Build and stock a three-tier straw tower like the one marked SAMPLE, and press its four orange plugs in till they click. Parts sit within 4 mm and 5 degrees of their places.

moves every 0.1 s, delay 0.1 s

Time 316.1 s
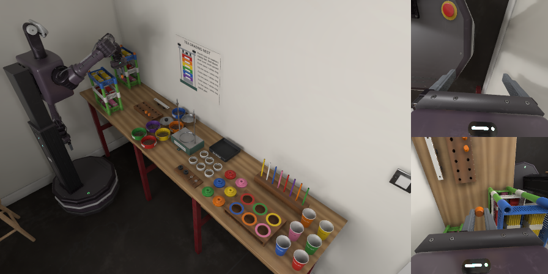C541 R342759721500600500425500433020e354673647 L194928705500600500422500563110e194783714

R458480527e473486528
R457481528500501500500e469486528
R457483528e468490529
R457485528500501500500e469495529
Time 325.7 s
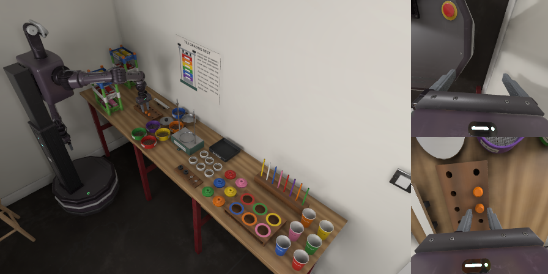C541 R385819690500600500427500431034e369708628 L194928705500600500422500563110e194783714

R499506499
hold
R499499500
R499499500500500500466
R499499500
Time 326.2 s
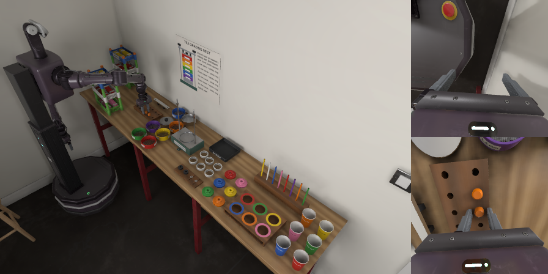C541 R385822690500600500427500431034e369712628 L194928705500600500422500563110e194783714

hold
hold
hold
hold
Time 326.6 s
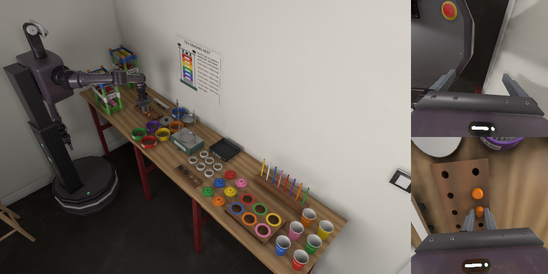C541 R385822690500600500427500431021e369712629 L194928705500600500422500563110e194783714

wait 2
R499491500
R498481500
R494468499
R489458499
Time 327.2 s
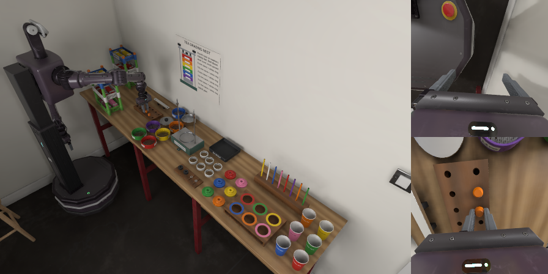C541 R385818690500600500427500431020e370710627 L194928705500600500422500563110e194783714

R481453500500501500500
R473454500
R468456501e498483493
R465458502e496478497 Le500500500
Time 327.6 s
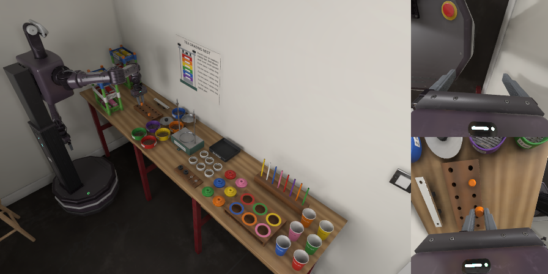C541 R378799690500600501427501432020e369704621 L194928705500600500422500563110e194783714

R463460502500501501500e494471500
R461461501e493471502
R459462501499501500500e492469504
R459464501499501500500e490468506
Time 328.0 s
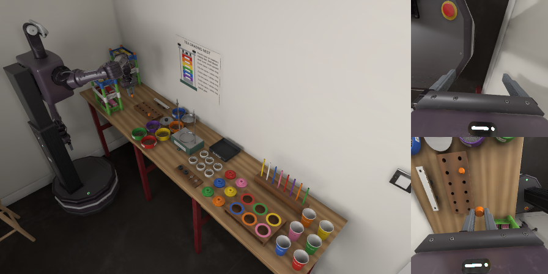C541 R362781691500600501426501433020e367692619 L194928706500600500422500563110e194783714

R458465501e488468506
R457466501500501501500e486468506
R457466501e485470506
R456467502500501501500e483469507
